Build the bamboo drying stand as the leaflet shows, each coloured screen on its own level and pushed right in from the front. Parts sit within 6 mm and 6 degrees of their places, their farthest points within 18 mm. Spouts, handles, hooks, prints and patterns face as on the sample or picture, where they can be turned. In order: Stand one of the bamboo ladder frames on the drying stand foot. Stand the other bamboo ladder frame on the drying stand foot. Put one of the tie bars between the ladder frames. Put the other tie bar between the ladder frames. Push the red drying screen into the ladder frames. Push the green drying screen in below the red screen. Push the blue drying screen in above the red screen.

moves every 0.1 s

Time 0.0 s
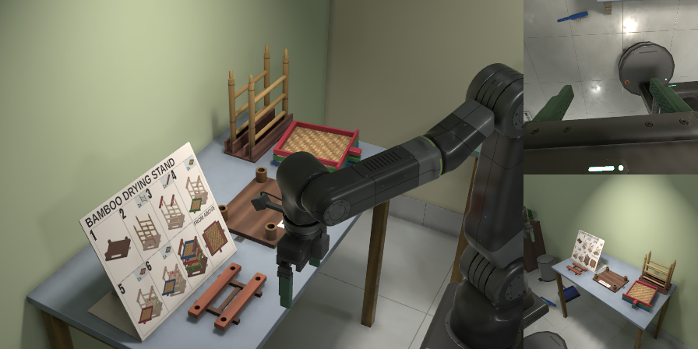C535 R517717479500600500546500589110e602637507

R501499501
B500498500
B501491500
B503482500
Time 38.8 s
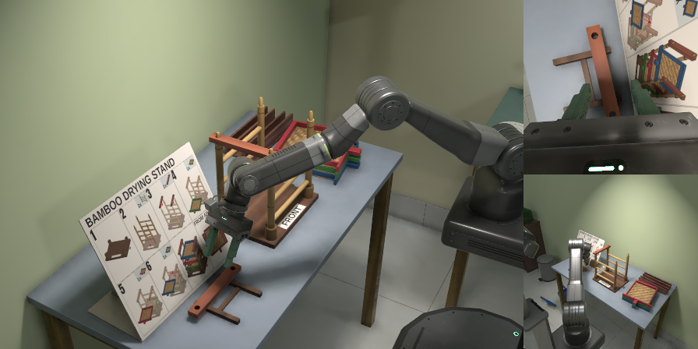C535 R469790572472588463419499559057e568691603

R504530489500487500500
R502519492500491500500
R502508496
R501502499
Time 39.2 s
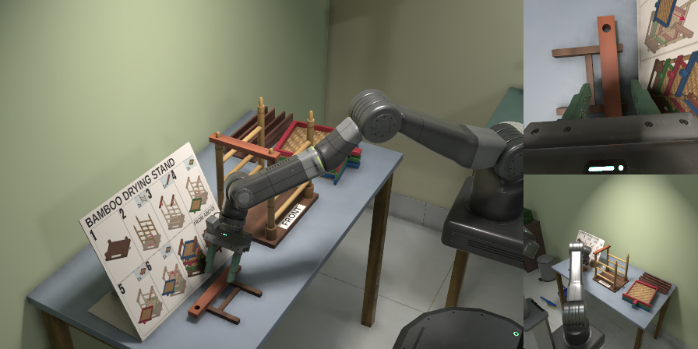C535 R470798569476588460413499550057e565699602

hold
hold
R500503498
R499509496
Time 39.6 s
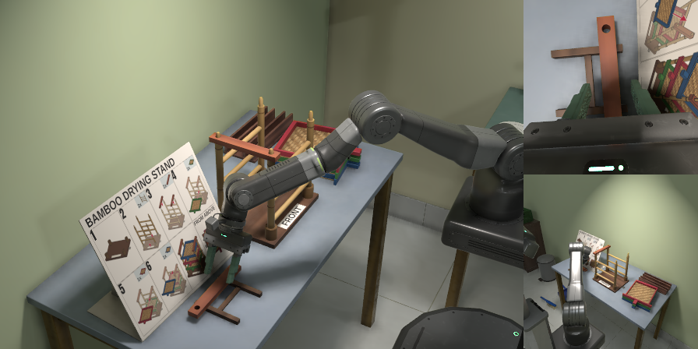C535 R470799568476588460413500550057e564700601

R497516493499500500500
R496518491499500500460
R497516492500500500460
R498511494500500500460
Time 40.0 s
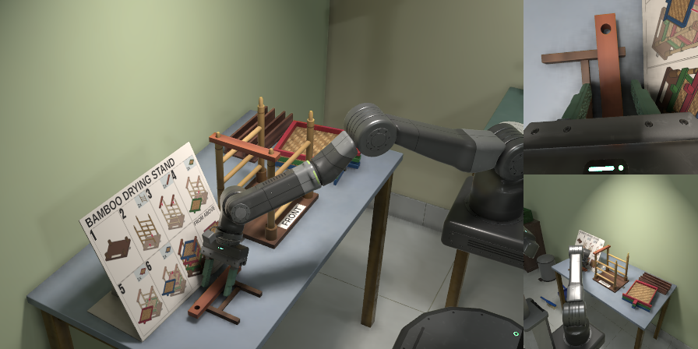C535 R468807565477588459413500550049e562707599

hold
R501501500500500500462
hold
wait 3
R501491500
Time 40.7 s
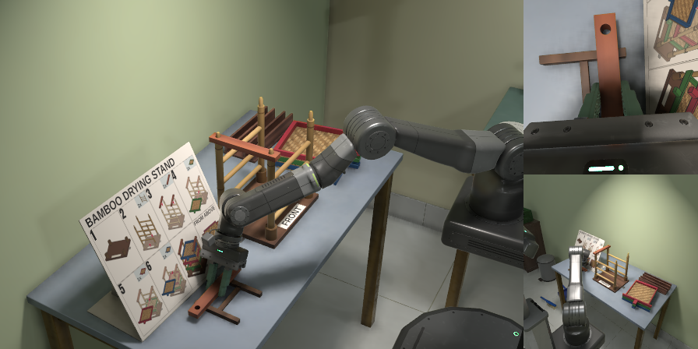C535 R467807564477588459413500550028e562709599

R501481501
R502467502500502501500
R504457504500505500500
R507450508500511500500
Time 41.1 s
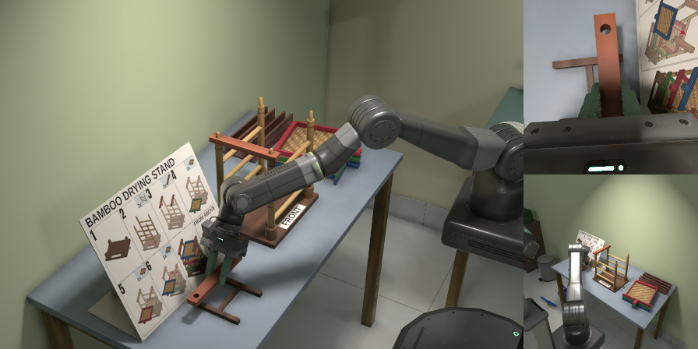C535 R468798565476588460414500552028e565700600

R509448513500515500500
R511448516500517500500
R513449518500518500500
R514450519500519500500
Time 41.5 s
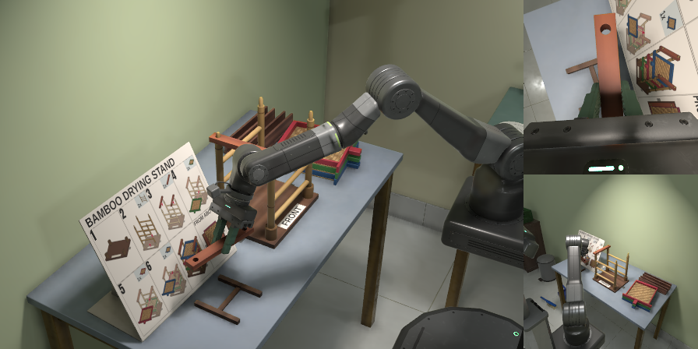C535 R471776571467588466428500570028e575681602

R516451520500518500500
R517452522500517500500
R517453524500517500500
R518455527500518500500
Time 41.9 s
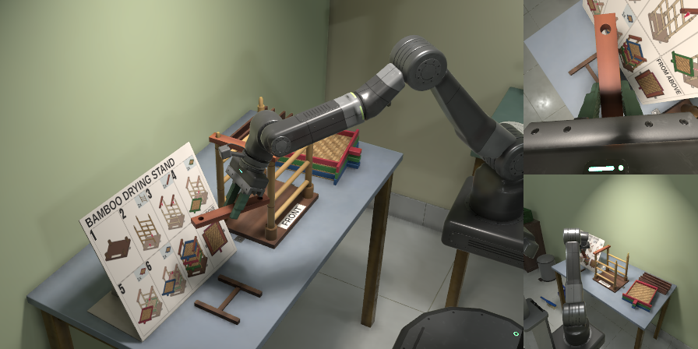C535 R478756580459588476449500586028e588665606

R520457529500517500500
R521460533500517500500
R521463537500517500500
R521468541500516500500
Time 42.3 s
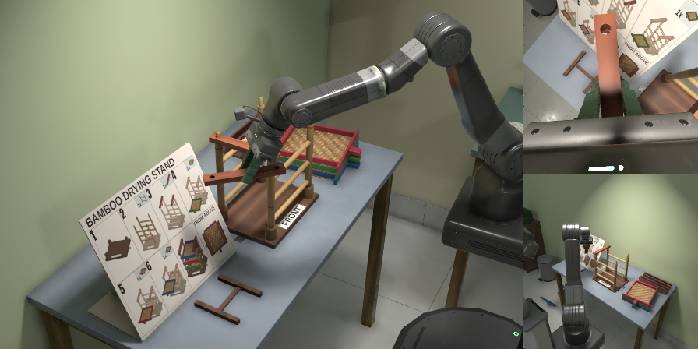C535 R486738593454588487473501596028e601654612

R521473544501515500500
R521479547501516500500
R521483549500516500500
R520488551500515500500
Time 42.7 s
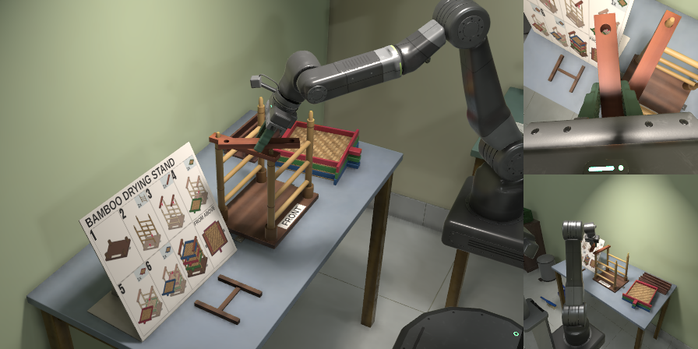C535 R495727615452588499500500600028e611647619

R518492552500514500500
R517496553500514500500
R517499554500514500500
R516501554501514500500
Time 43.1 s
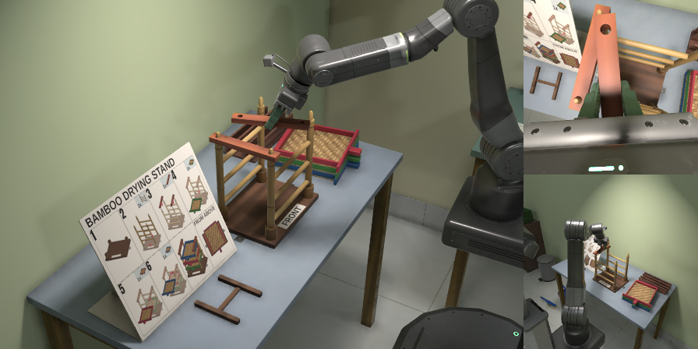C535 R502725635453588508518501598028e617643626

R515503554501513500500
R515505554500512500500
R514505553500512500500
R513506550500511500500
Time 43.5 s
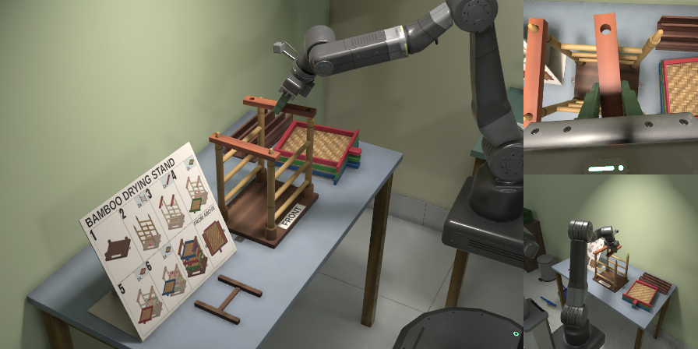C535 R508727661456588518538501592028e618643632

R512506546500510500500
R510505535500507500500
R507503523501505500500
R503501510
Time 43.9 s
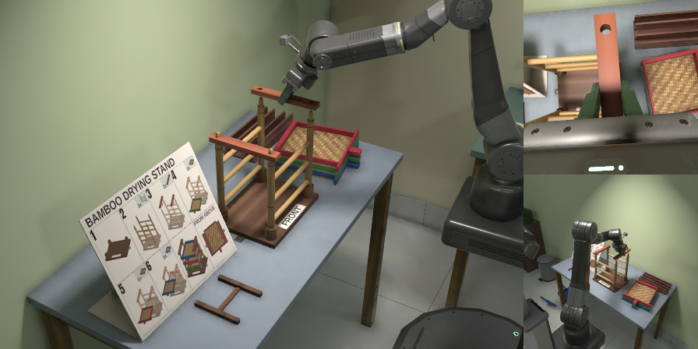C535 R512730676458588522548501588028e617643636

hold
R501499500
hold
R502500500
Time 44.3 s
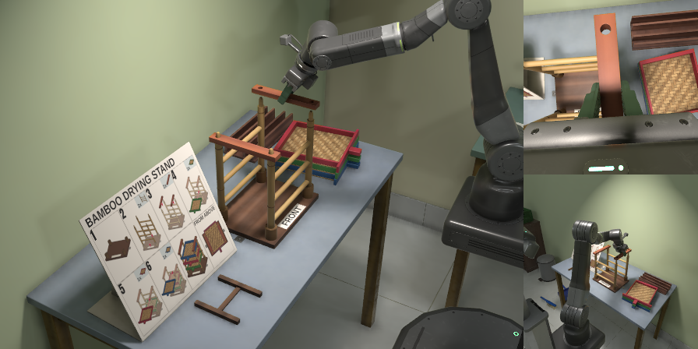C535 R512730677458588523549500587028e617643636

R502505499
R503510498500500499500
R502513498
R501513499
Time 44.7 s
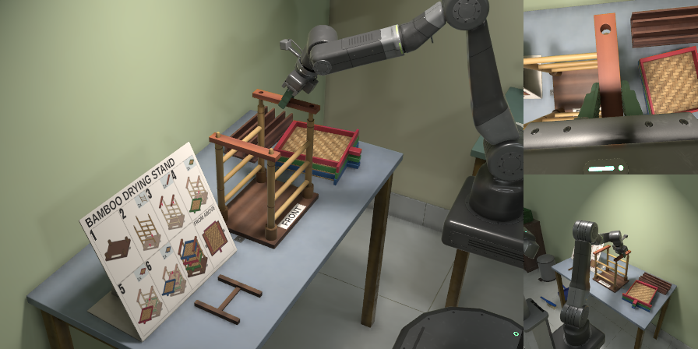C535 R512734677459588523549500587028e616644636

R501516500
R502519501499501500500
R500522501
R499519501
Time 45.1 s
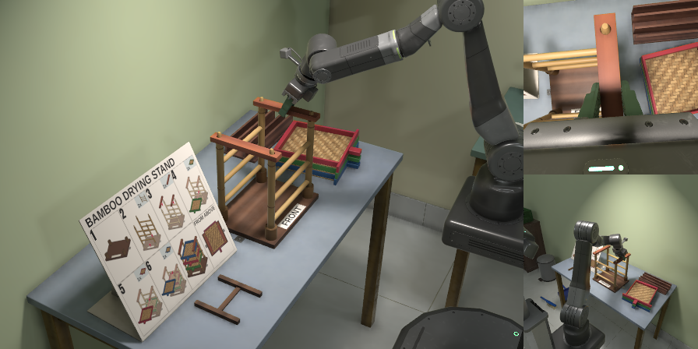C535 R513739677460589523550500587028e613645637

R499514502
hold
hold
R501510501
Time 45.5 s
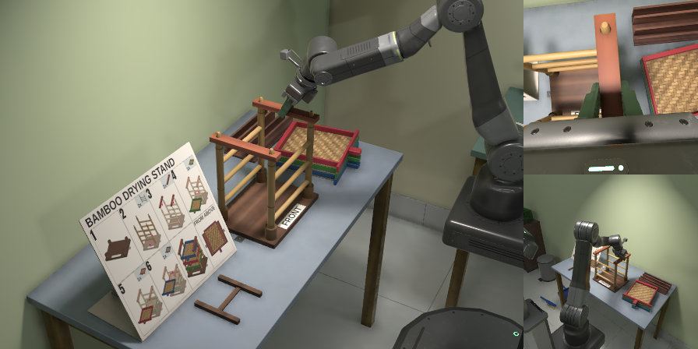C535 R512740677458588523550501587028e613645637

R501506501
R501503500
R501500500500500500521
R501499500
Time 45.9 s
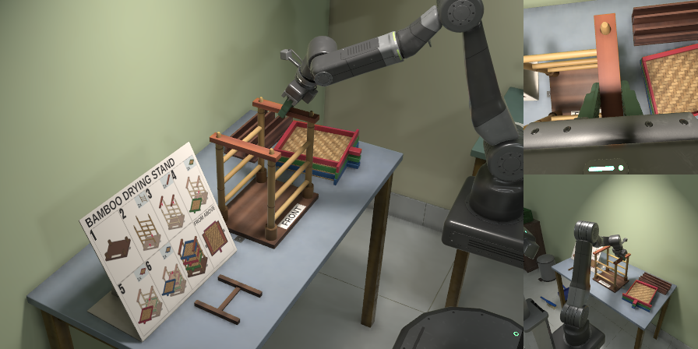C535 R512740677458588523550501587028e613645637

hold
hold
hold
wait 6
R502499499
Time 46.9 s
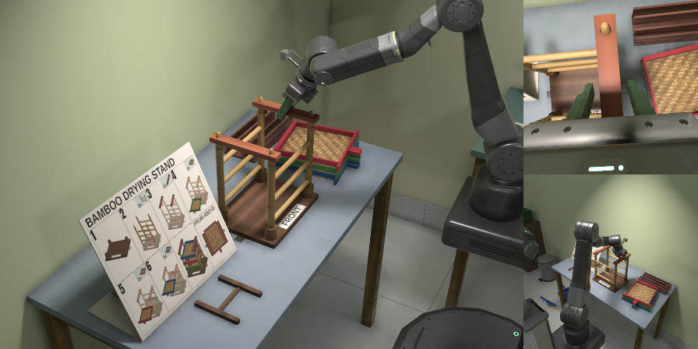C535 R512740677459588523550501587049e613645637

hold
hold
hold
R504493498
R508485496500500500507
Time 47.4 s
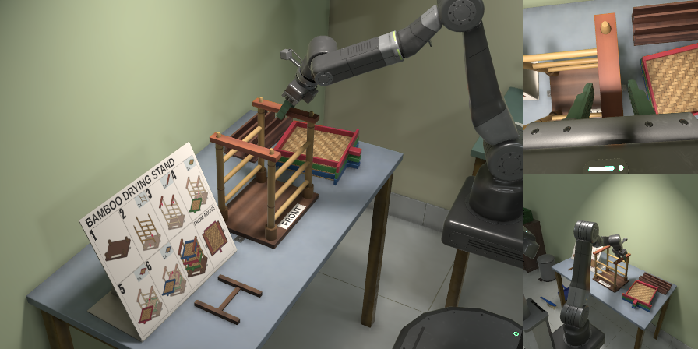C535 R513739676459588523550501587049e614645636

R513476494
R517471493
R526475492
R534481492500499500500
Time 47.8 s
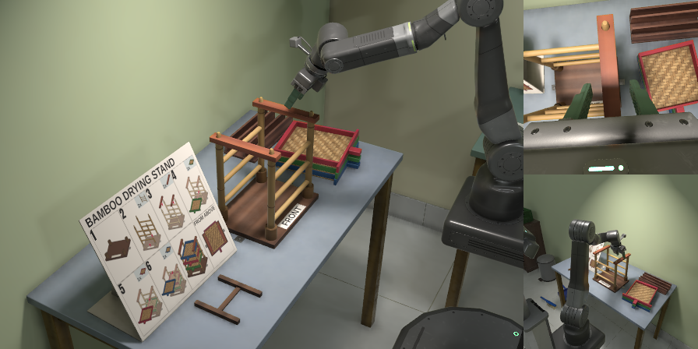C535 R520729673458588523550501587056e625640634

R536481492
R532476493499499500500
R518473496
R502473500500499500500
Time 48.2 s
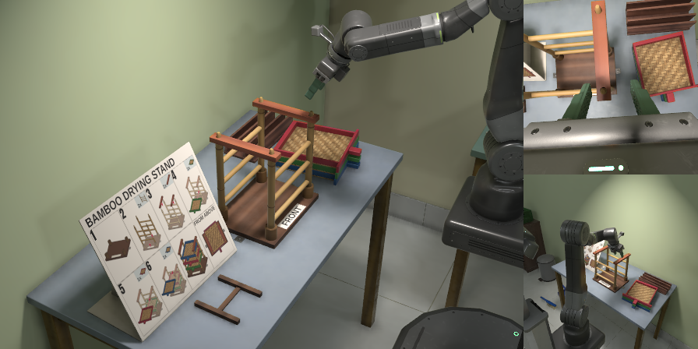C535 R532719671458588522549501587056e640636632

R485481504
R475491506500499500500
R471508506
R473519506500499500500
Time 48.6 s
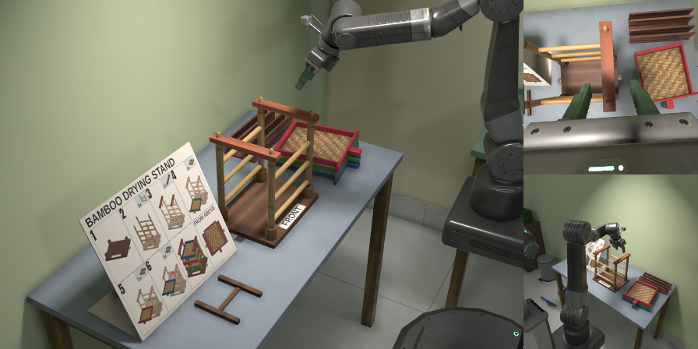C535 R523716673458588522547501588056e633638634

R480521505
R488516503
R496508501
R500502500
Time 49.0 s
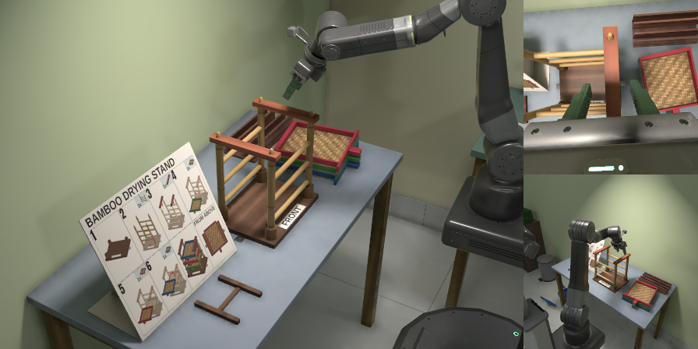C535 R517723674458588521547501588056e624641635

hold
hold
B500502499
B498508495
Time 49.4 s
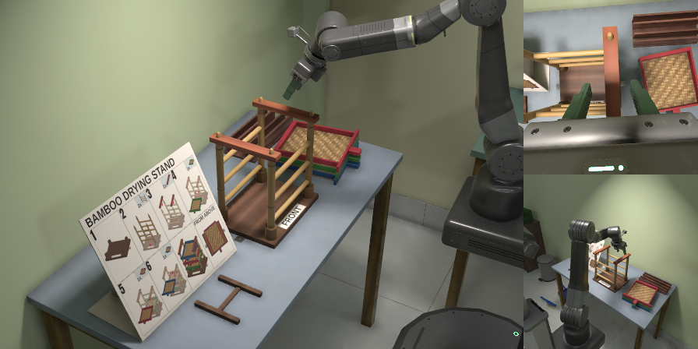C535 R517723674458588521547501588056e624641635

B496516490
B495525485
B494533480
B492540476
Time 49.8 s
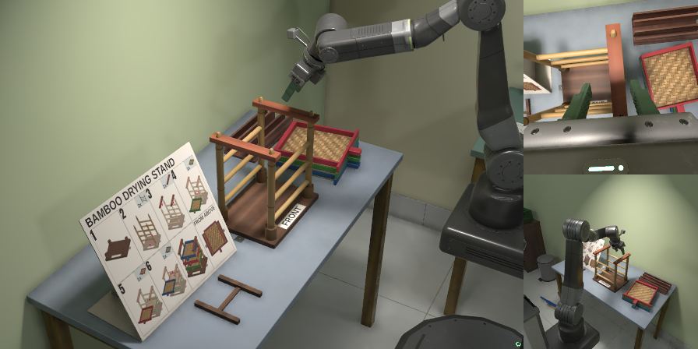C535 R516723671458588523550501586056e622640627

B491546471
B490553467
B489558464
B489562462
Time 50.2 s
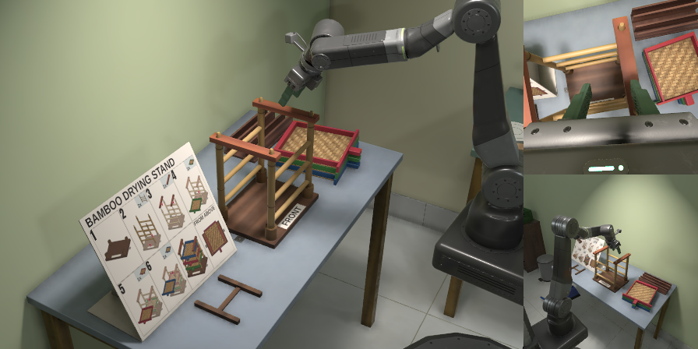C535 R515723664461588527558501581056e616640610

B489566460
B488568458
B487570457
B487570457
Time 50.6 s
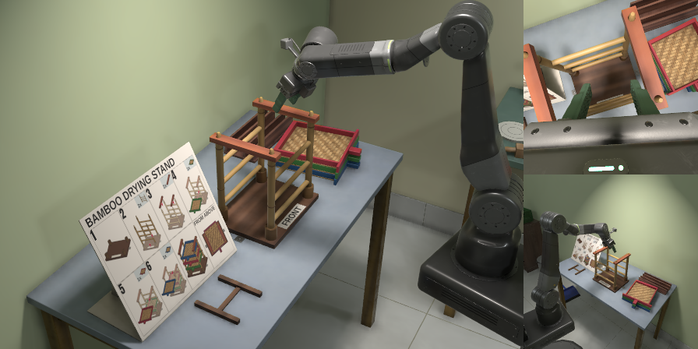C535 R511723654465588532569501572056e605640589

B488569457
B488567458
B489565460
B489561463
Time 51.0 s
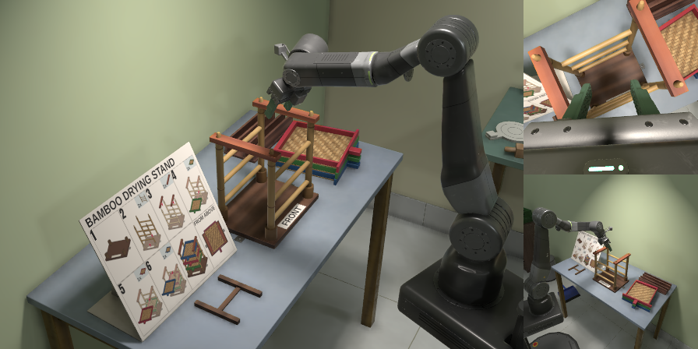C535 R507723647469588536577501564056e592640570

B490556466
B490550469
B492543473
B493536477
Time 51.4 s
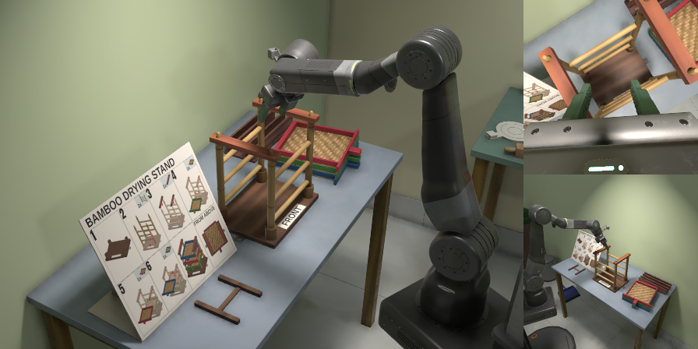C535 R502723641473588539583501556056e580640557

B494529482
B495522487
B497513492
hold
